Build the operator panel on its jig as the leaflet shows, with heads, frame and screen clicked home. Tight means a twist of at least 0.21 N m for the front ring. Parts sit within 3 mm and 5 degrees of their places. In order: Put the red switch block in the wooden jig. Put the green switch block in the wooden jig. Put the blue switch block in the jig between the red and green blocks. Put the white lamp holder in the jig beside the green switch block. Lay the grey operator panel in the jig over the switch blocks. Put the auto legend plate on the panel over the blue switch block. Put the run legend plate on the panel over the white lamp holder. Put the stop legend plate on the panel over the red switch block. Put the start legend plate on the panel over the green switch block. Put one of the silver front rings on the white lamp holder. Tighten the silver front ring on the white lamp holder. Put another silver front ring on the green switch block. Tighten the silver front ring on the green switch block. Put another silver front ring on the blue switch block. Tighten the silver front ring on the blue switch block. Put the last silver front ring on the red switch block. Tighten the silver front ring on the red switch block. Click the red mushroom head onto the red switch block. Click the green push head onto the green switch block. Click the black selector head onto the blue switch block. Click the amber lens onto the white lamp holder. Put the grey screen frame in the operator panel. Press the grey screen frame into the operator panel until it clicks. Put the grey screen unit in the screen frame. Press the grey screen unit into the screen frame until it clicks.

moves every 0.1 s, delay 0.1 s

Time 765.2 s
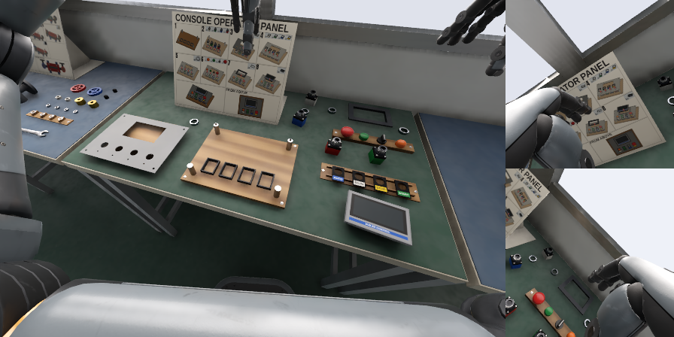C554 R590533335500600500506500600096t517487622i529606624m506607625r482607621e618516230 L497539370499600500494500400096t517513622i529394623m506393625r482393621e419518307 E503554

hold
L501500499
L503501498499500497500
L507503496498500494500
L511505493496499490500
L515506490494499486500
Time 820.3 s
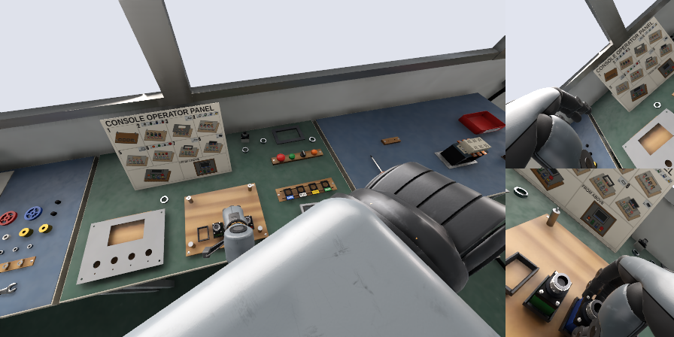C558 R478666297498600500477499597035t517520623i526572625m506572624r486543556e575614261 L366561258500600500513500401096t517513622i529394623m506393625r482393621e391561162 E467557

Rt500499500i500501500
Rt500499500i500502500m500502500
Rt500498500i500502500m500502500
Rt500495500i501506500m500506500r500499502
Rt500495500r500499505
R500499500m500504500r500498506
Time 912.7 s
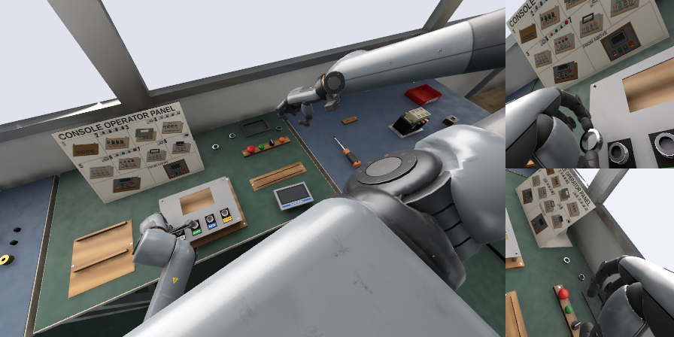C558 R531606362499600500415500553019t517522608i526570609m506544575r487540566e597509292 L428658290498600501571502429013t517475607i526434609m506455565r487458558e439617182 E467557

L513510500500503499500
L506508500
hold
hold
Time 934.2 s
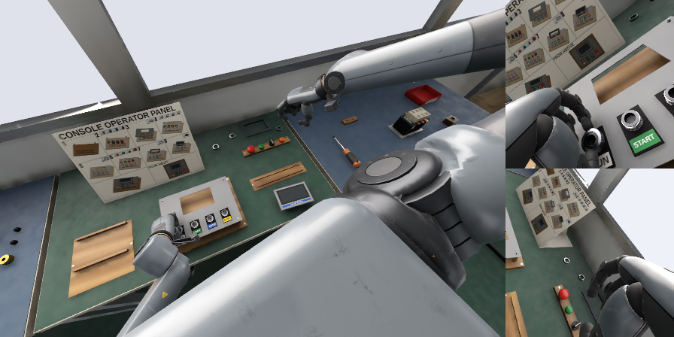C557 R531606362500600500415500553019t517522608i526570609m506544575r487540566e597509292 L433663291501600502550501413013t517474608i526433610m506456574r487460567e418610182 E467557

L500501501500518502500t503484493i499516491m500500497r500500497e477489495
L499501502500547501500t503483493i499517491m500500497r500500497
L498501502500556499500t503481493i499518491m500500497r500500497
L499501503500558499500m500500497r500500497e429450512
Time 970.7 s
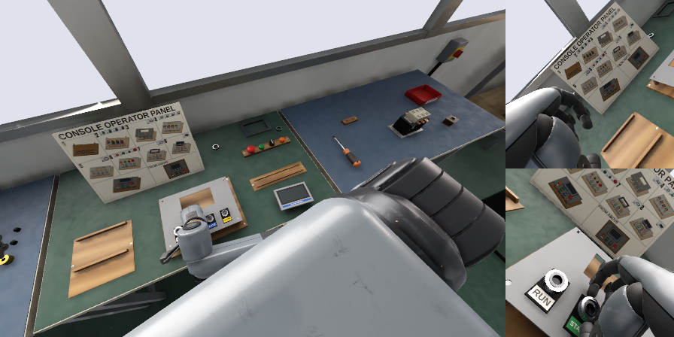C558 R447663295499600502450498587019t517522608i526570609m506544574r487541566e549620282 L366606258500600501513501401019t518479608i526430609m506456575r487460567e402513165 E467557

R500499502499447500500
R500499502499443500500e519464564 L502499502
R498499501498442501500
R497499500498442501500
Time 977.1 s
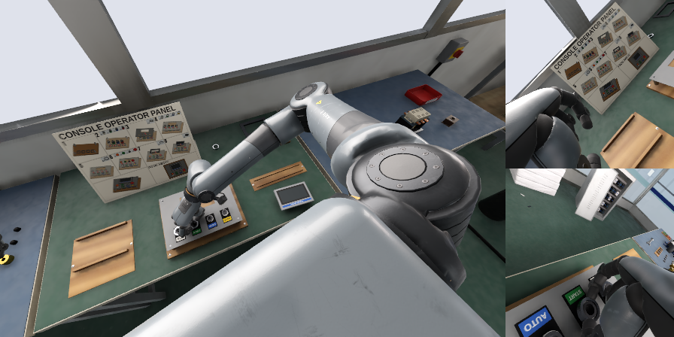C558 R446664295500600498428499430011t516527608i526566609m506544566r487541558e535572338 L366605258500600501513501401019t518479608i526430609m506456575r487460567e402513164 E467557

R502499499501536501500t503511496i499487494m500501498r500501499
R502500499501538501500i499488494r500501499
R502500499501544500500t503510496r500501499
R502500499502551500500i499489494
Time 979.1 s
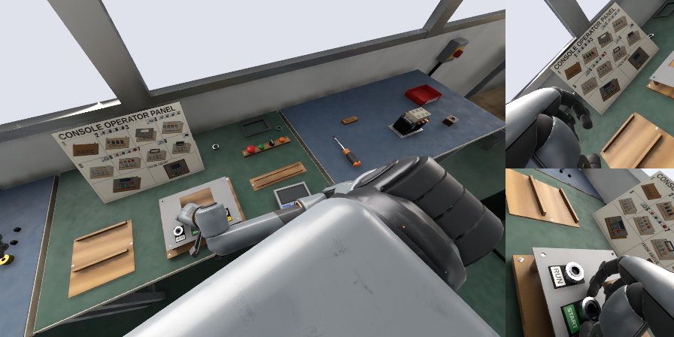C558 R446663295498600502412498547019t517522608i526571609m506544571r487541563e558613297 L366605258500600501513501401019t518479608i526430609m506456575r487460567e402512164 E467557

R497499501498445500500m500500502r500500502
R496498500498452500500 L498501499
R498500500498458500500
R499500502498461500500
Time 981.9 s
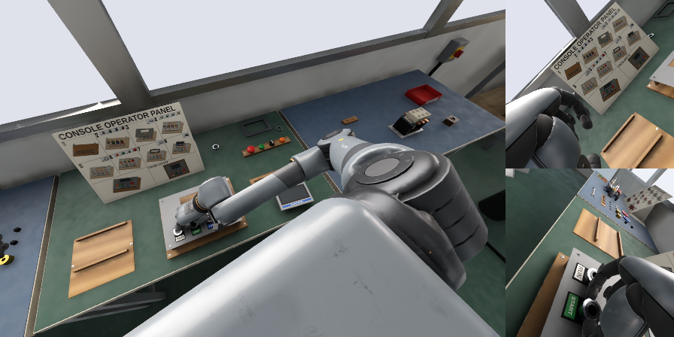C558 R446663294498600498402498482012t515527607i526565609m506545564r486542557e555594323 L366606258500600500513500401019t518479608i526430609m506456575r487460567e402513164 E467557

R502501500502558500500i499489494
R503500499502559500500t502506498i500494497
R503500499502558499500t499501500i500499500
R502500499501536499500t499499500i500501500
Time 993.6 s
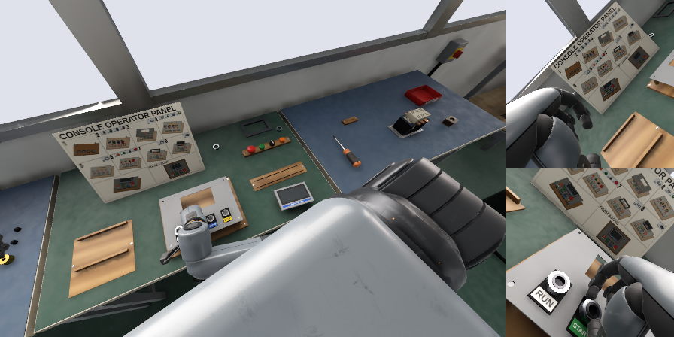C558 R447663295499600502453497588010t508529608i526567610m506545564r486542557e550621278 L366606258500600501513501401019t518479608i526430609m506456575r487460567e402513165 E467557

Rt499497500i500502499
Rt499496500i500503500
Rt500496500i500503500 L500500499
hold
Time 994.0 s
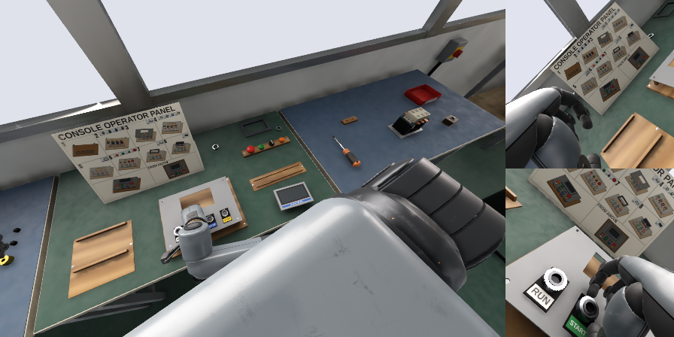C558 R447663295499600502454498589016t507525608i526570609m506545564r486542557e550621278 L366606258500600501513501401019t518479608i526430609m506456575r487460567e402513164 E467557

Rt503498500i500500499m500499503r500499502 L500500499
Rt506498500m500499507r500499505
Rt507499500i500499500m500499507r500498506
Rt506499500m500500506r500499506
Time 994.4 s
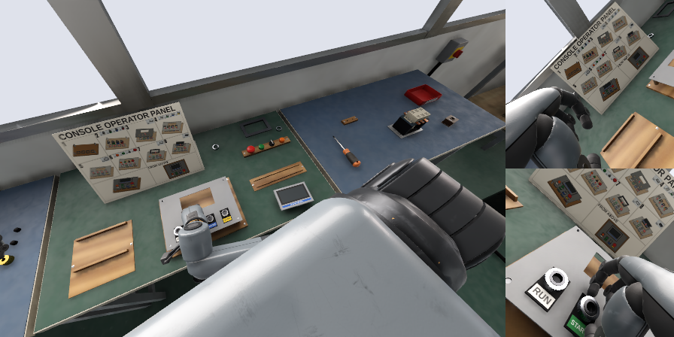C558 R447663295499600502454498589018t511523608i526571609m506544567r487541559e550621278 L366606258500600501513501401019t518479608i526430609m506456575r487460567e402512164 E467557

Rm500500504r500499505
Rr500500503
hold
L501499501
hold
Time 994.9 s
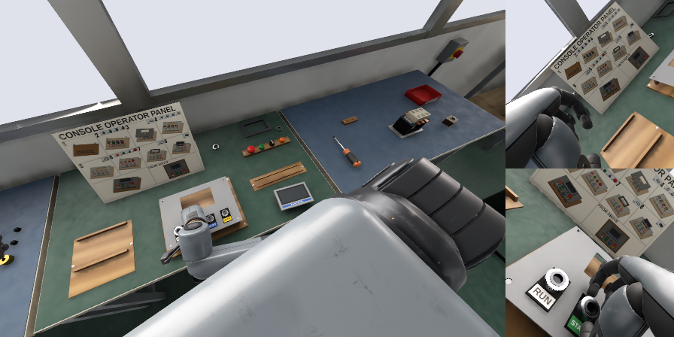C558 R447663295499600502454498589019t517522608i526571609m506544574r487540566e550621278 L366606258500600501513501401019t518479608i526430609m506456575r487460567e402512164 E467557

R501500501 L500500501
hold
hold
R500499500m500500501e500500504
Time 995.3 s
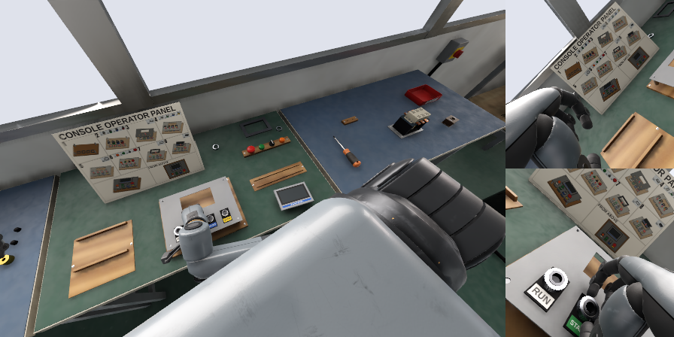C558 R447663296499600502454498589019t517522608i526571609m506544574r487540566e550621278 L366606258500600501513501401019t518479608i526430609m506456575r487460567e402513165 E467557

R500494500
R500488502t500497500i500503500
R502486511500499500500t500496500
R506487523500498500500
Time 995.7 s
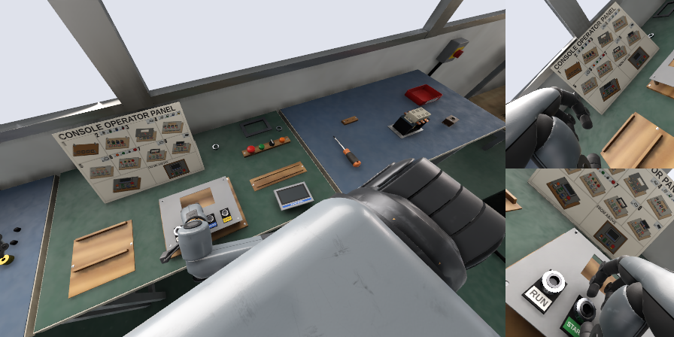C558 R447661296499600502454498589019t517522608i526571609m506544574r487540566e550620279 L366606258500600501513501401019t518479608i526430609m506456575r487460567e402513164 E467557

R510493537500497500500t501499500
R513498549500497500500
R514502557500496500500e517489527
R515504561500495500500e517486530
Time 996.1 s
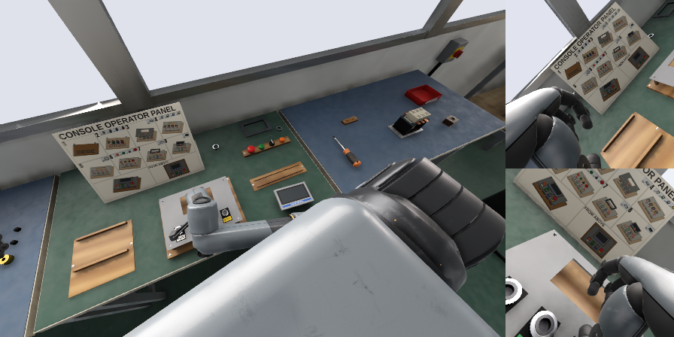C558 R451657311499600502450498587023t517519608i526574609m506544575r487540566e555618285 L366606258500600501513501401019t518479608i526430609m506456575r487460567e402513165 E467557

R513505562500495501500e514486528
R511506563500496501500e508486527
R508506564500496500500
R504506564500496500500
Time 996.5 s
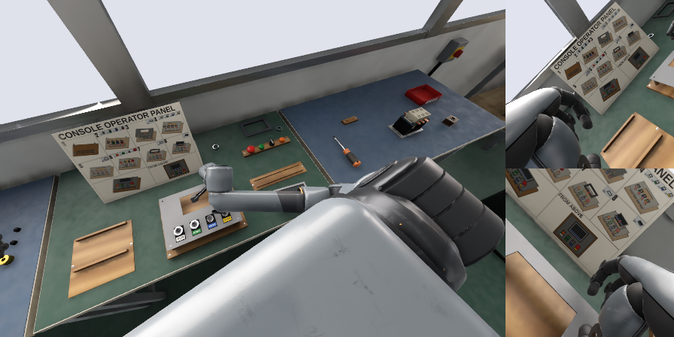C558 R456660337499600502444498583023t518519608i526574609m506544575r487540566e560612298 L366606258500600501513501401019t518479608i526430609m506456575r487460567e402513164 E467557

R500506563500496501500
R498506563500496501500
R495506563500495500500
R492507562501495500500e473482529
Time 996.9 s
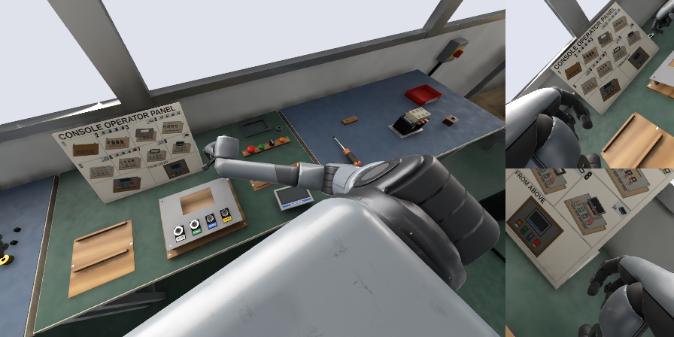C558 R457663365499600501439498579023t518519608i526574609m506544575r487540566e556606310 L366606258500600501513501401019t518479608i526430609m506456575r487460567e402512164 E467557

R491506556501496501500
R492505548500497501500
R494504534500498500500
R497502522501498500500
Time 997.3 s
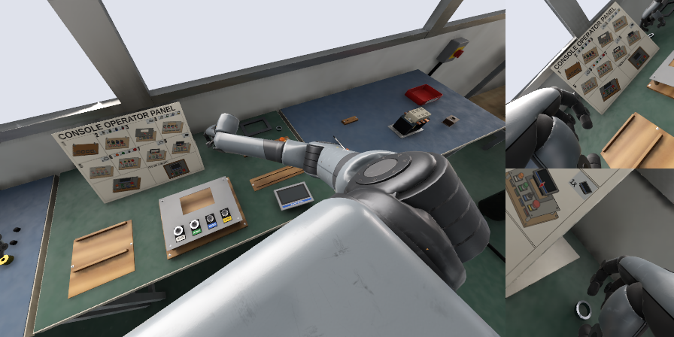C558 R453665390498600501434498575023t518519608i526574609m506544575r487540566e543598321 L366605258500600500513501401019t518479608i526430609m506456575r487460567e402512164 E467557

R498502510 L501500499
hold
hold
hold
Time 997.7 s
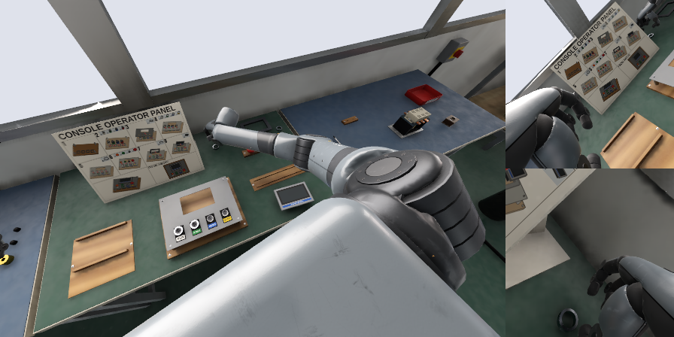C558 R452666396498600501432498573023t518519608i526574609m506544575r487540566e538596323 L366605258500600501513501401019t518479608i526430609m506456575r487460567e402512164 E467557

hold
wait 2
R499500499
hold
hold
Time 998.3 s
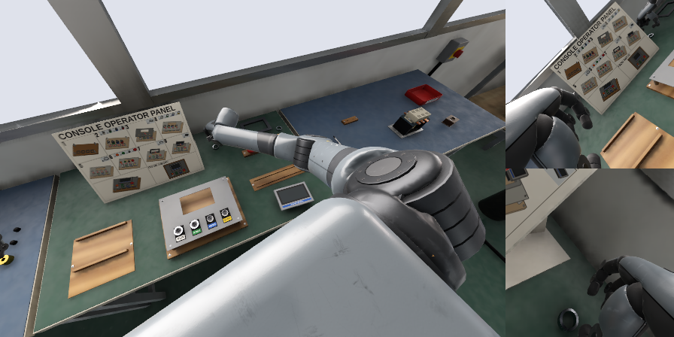C558 R452666396498600502432498574023t518519608i526574609m506544575r487540566e538596323 L366605258500600501513501401019t518479608i526430609m506456575r487460567e402512164 E467557

hold
R500508498
R499517496
R499524496500500499500
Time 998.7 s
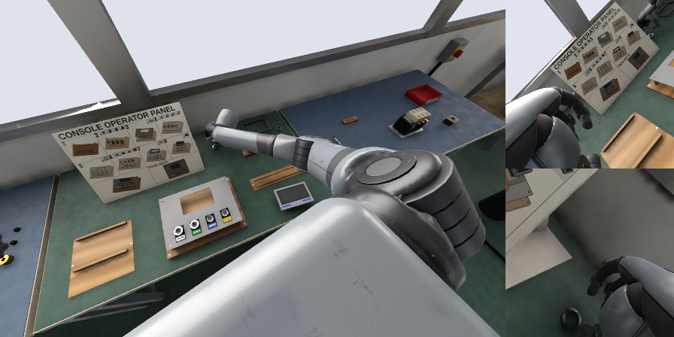C558 R452669395498600501432498574023t518519608i526574609m506544575r487540566e537597323 L366605258500600501513501401019t518479608i526430609m506456575r487460567e402512164 E467557

R500524498
R500519499
R500512500
R501506500
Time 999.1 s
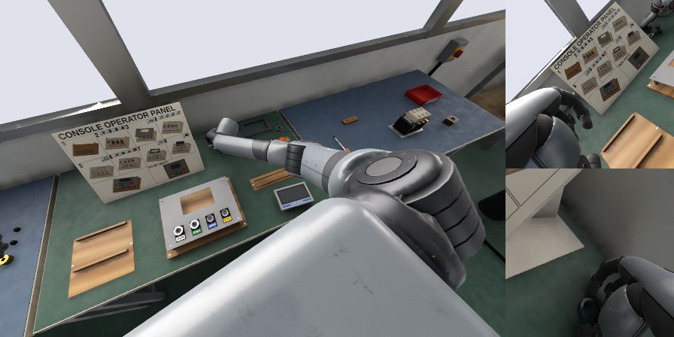C558 R452677395499600502432498574023t518519608i526573609m506544575r487540566e532598320 L366606258500600501513501401019t518479608i526430609m506456575r487460567e402512164 E467557

Ri500501500
hold
Rt499499501
Rt499498501i500501501
R501502499
R501500500t500502501i500498501
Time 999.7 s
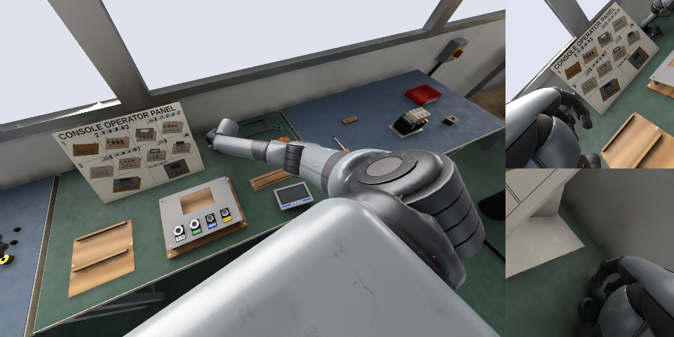C558 R451678395499600502432498574023t517519607i526574609m506544575r487540566e531599320 L366605258500600501513501401019t518479608i526430609m506456575r487460567e402512165 E467557

R501501500t500504500i499495500
hold
Rt500503500i499495500
Rt500502500i499495500
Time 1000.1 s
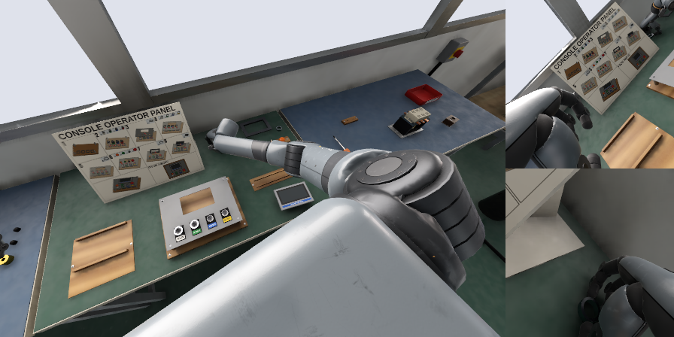C558 R452677395499600502432498574018t517522607i526569609m506544575r487540566e532599320 L366605258500600501513501401019t518479608i526430609m506456575r487460567e402512164 E467557

Rt500502500i499495500
Rt500503500i499495500
Rt501500500i500499500
Rt501502499i500498498m500500497r500500497
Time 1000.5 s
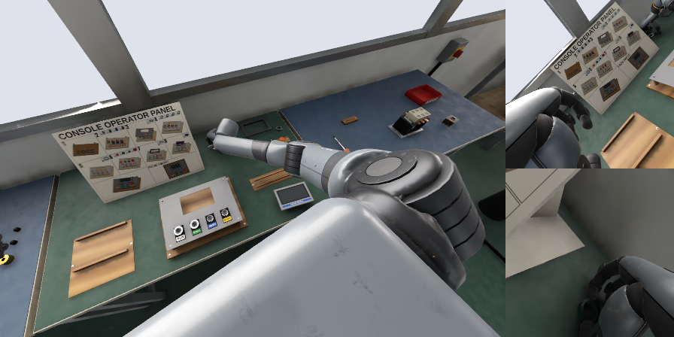C558 R452677395499600502432498574014t517524608i526565609m506544575r487540566e532599320 L366605258500600501513501401019t518479608i526430609m506456575r487460567e402512164 E467557

hold
Rt500504500i500496499m500500497r500500497
Rt500503500m500500497r500500497
hold
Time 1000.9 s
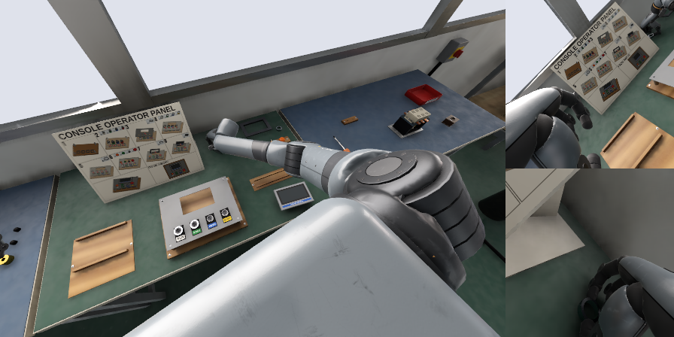C558 R452678395499600502432498574013t517525607i526565609m506544571r487540563e532599320 L366605258500600501513501401019t518479608i526430609m506456575r487460567e402512164 E467557

Rm500500497r500500497
hold
Rm500500497r500501498
hold
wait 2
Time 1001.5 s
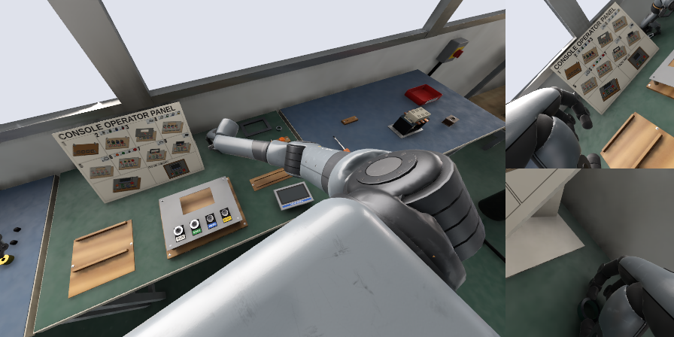C558 R452677395499600502432498574013t517525608i526566609m506544567r487541559e532599320 L366605258500600501513501401019t518479608i526430609m506456575r487460567e402512165 E467557

Rm500501499r500501499
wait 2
R500498500
R500494500
R500490501
R500486500
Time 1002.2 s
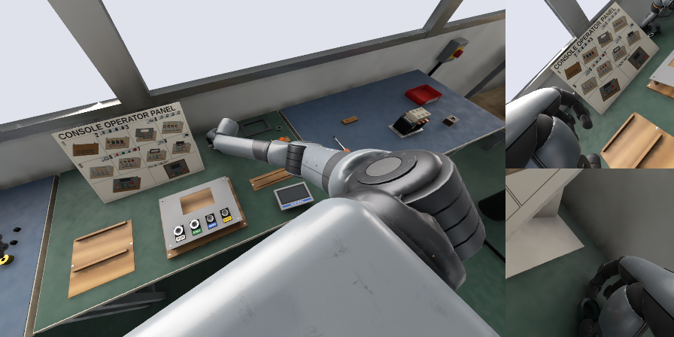C558 R452676394499600502432498574014t517525608i526566609m506545565r487542558e533599320 L366605258500600501513501401019t518479608i526430609m506456575r487460567e402512164 E467557

R500479497500501500500
R500472493
R501467483500502500500e526498502
R502466471499502500500
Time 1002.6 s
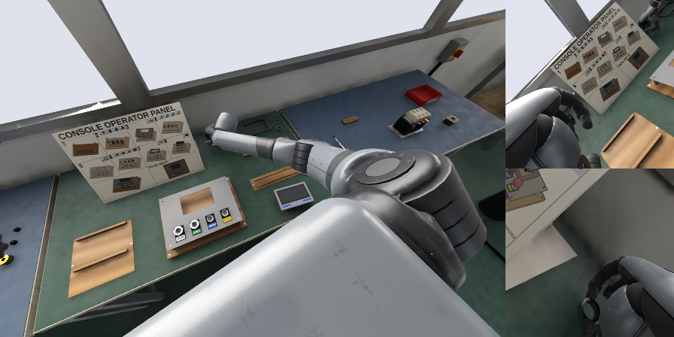C558 R452669394499600502433498574014t517525608i526566609m506545565r487542558e538598321 L366605258500600501513501401019t518479608i526430609m506456575r487460567e402512164 E467557

R503471458499502500500
R504478448500503500500
R505486443500503500500
R504492439499502499500
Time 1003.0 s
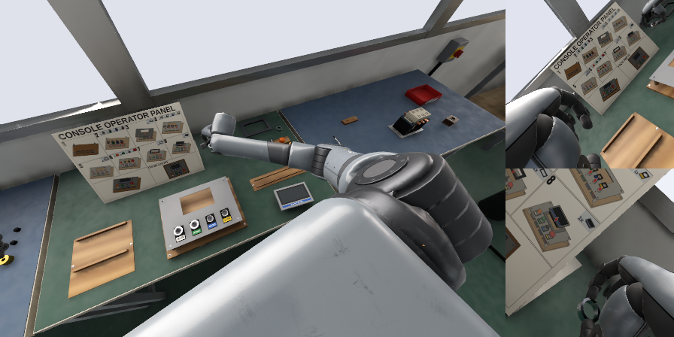C558 R453655376499600502436498577013t517525608i526566609m506545565r487542558e551601317 L366606258500600500513500401019t518479608i526430609m506456575r487460567e402512164 E467557

R504496439499502499500
R504497439499503499500e514512478
R504497439499503500500e512511478
R504497439500502500500e509512477
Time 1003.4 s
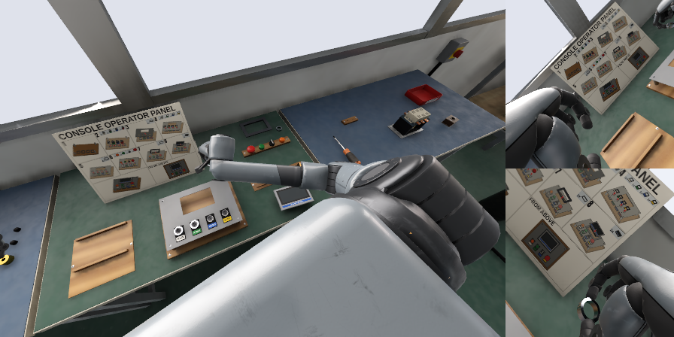C558 R455652354499600502439498579013t517525608i526566609m506545565r487542558e560607308 L366606258500600501513501401019t518479608i526430609m506456575r487460567e402512164 E467557

R504498438500502499500e506513475
R504499438499503499500e504512474
R504502439e503511474
R504506443500502499500e502511474
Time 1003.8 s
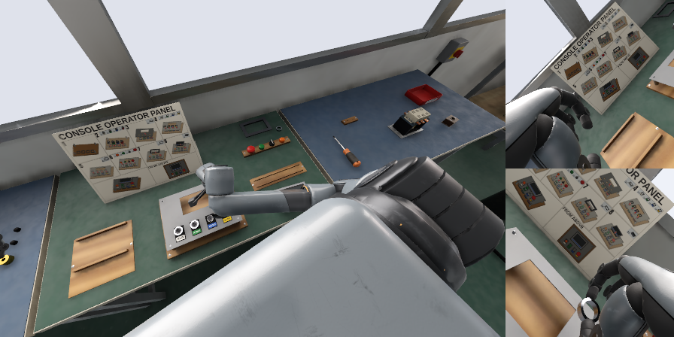C558 R458650324499600502443498582013t517525608i526566609m506545565r487542558e563612297 L366606258500600501513501401019t518479608i526430609m506456575r487460567e402513164 E467557

R504512452500502499500e501509477
R503517464500502500500e501506482
R502519479
R501518491499500500500
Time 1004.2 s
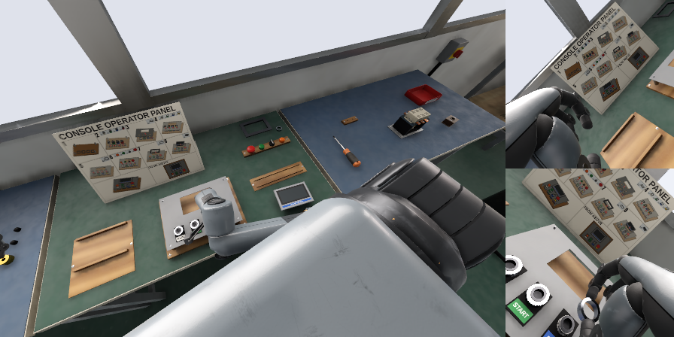C558 R459655304499600502446498584013t517525608i526566609m506545565r487542558e564615287 L366606258500600501513501401019t518479608i526430609m506456575r487460567e402513165 E467557

R500511498
R500504500
hold
hold
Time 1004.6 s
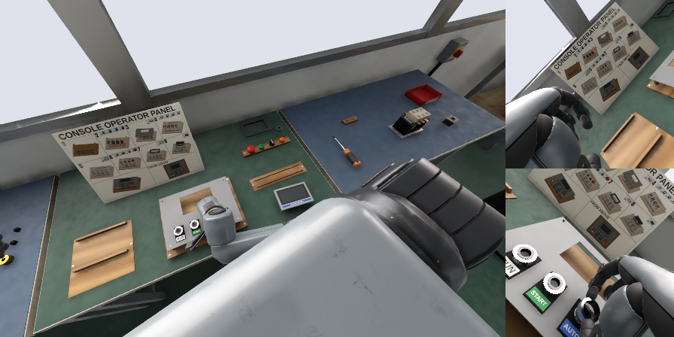C558 R460660301499600501446498584013t517525608i526566609m506545565r487542558e564616285 L366606258500600501513501401019t518479608i526430609m506456575r487460567e402512164 E467557

hold
hold
R501499501
hold
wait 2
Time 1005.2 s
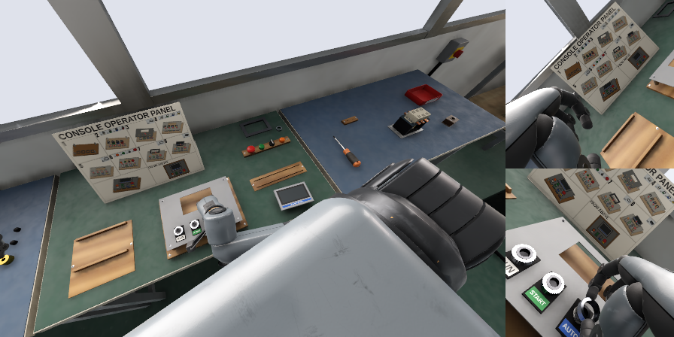C558 R460660301499600501446498584013t517525608i526566609m506545565r487542558e565616286 L366606258500600501513501401019t518479608i526430609m506456575r487460567e402512164 E467557

R500501499
R499503499500501500500
R499504500
R500504500
R500504500
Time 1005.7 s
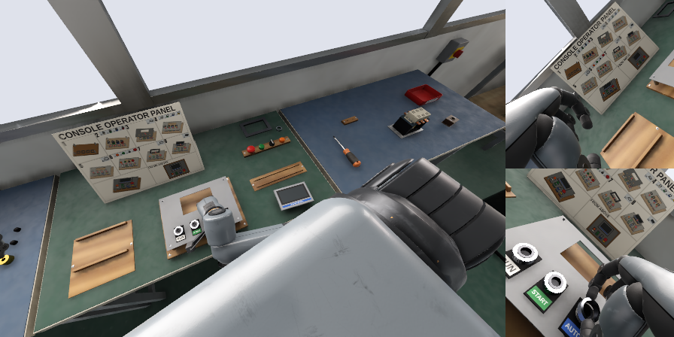C558 R460661301499600501447498585013t517525608i526566609m506545565r487542558e564616285 L366606258500600501513501401019t518479608i526430609m506456575r487460567e402512164 E467557

R500504500
R500503500
R500503500
hold
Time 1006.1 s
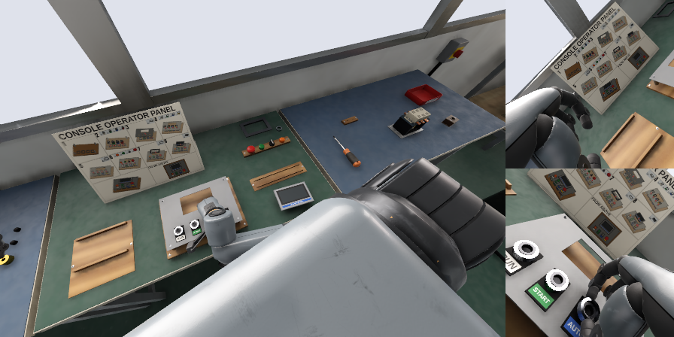C558 R459662301499600501447498585013t517525608i526566609m506545565r487542558e564616285 L366606258500600501513501401019t518479608i526430609m506456575r487460567e402512164 E467557

hold
Rt500501499
Ri500499500
Rt500499500i500501500
Rt500498500
Rt500497500i500502500
Rt500497500i500502500
Ri500503500
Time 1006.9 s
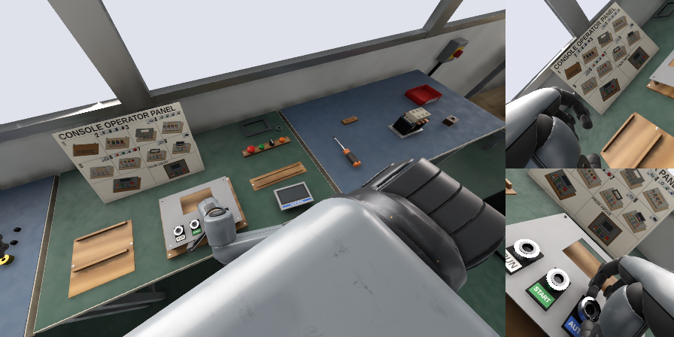C558 R459663301499600501447498585016t517524607i526567609m506545565r487542558e564616285 L366606258500600501513501401019t518479608i526430609m506456575r487460567e402512165 E467557

Ri500503500m500499503r500499503
R500500500501496500500m500499505r500499505
R500499500500477500500m500500506r500499506
R499498500499456500500t500501500m500500506r500499505e523472548
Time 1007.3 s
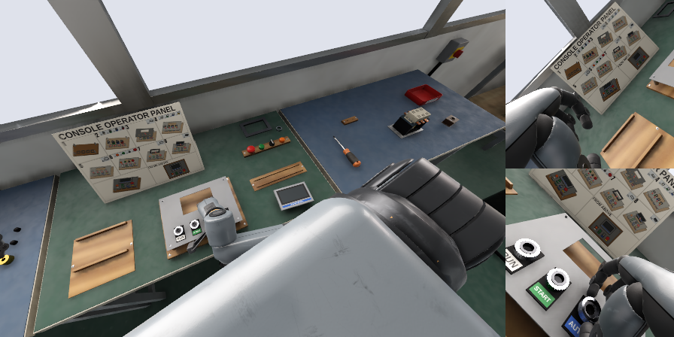C558 R460663301499600502445498583019t517521607i526571609m506544568r487541561e565616285 L366606258500600501513501401019t518479608i526430609m506456575r487460567e402512164 E467557

R499498501499446500500
R499499502499445500500m500500503r500500502
R499499501499446500500e494448566
R498498500498449500500r500500501
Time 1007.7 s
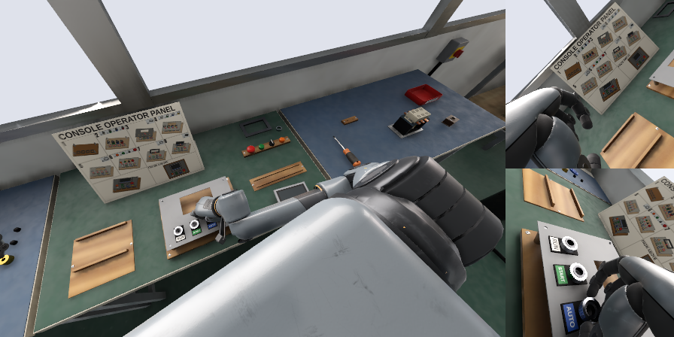C558 R459663300499600502403499525019t517522607i526571609m506544574r487540566e571601308 L366605258500600501513501401019t518479608i526430609m506456575r487460567e402512164 E467557

R498498501498455500500
R498499501498462501500
R499499501498466500500
R499499501499468500500
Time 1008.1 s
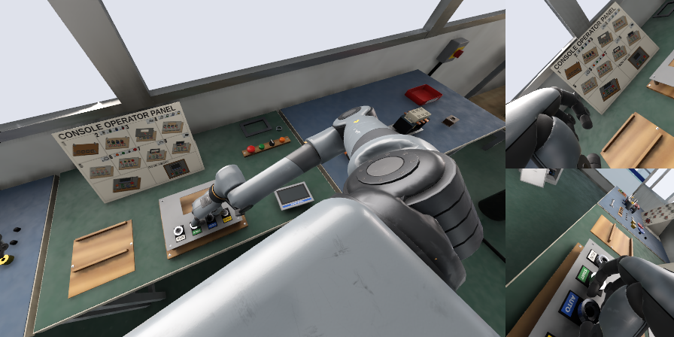C558 R459663300498600500407499464019t517522607i526571609m506544575r487540567e560579331 L366605258500600501513501401019t518479608i526430609m506456575r487460567e402512164 E467557

R499499502500469500500e457466517
R499499501500469499500e468485507
R499499498499468499500
R500499497499459499500
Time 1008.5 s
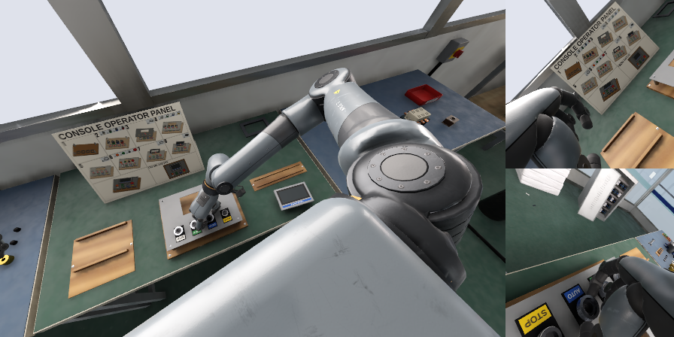C558 R459663301498600500434499425019t517522607i526571609m506544575r487540567e543565339 L366606258500600500513500401019t518479608i526430609m506456575r487460567e402512164 E467557

R500500497499449499500t500502500i500497499
R499500497499445499500t500504500i499495499e454509492
R499499497499444499500t500504500i499495500
R499499497500444499500t500503500i500500501 L499500499
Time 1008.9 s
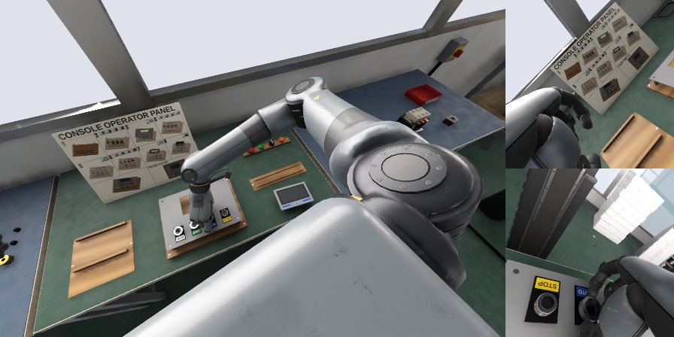C558 R459664300499600499504499400016t517524607i526569609m506544575r487540567e528569338 L366605258500600500513500401019t518479608i526430609m506456575r487460567e402512164 E467557

R500500499500449499500t500499500i500499500e457502485 L500500500
R501500500500486499500t501503498i500493496m500500499r500500499
R500500501501530499500t502511496i499486493m500500497r500500497e522498508
R501500503500552500500t502517493i498482490 L502499501
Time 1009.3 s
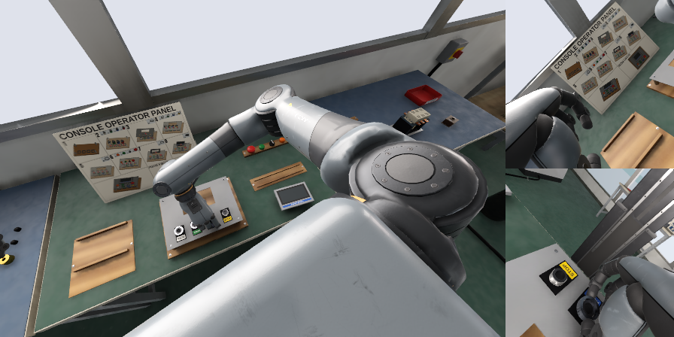C557 R459664300500600498558498418014t517526607i526568609m506544575r487540566e515570334 L366606258500600501513501401019t518479608i526430609m506456575r487460567e402513165 E467557

R501499503500557500500t502516494i498483492m500500497r500500497e547494513
R501499503500556500500t503517493i498482491m500500497r500500497
R500499502500555500500t505517493i499484492m500500497r500500497
R500498502500547501500m500500497r500500497e533486505
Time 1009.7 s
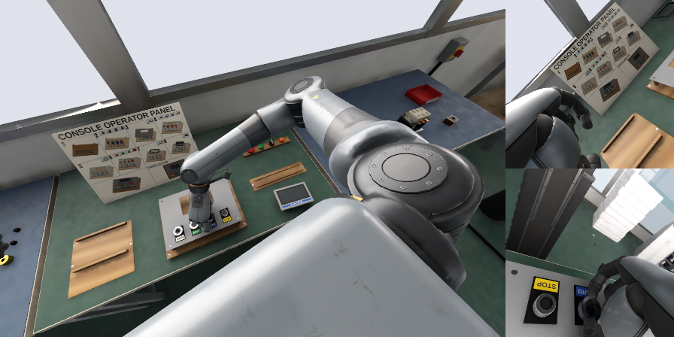C558 R458664300500600499482499402011t515527607i526565608m506544571r487540562e533568338 L366605258500600500513500401019t518479608i526430609m506456575r487460567e402512164 E467557

R500498502500537501500i499484493m500500497r500500497
R500498501500531501500 L500500500
R500499499499530501500t505515493i499485493m500500497r500501498e536520491
R501499499499532501500t504514494i499485493m500500497
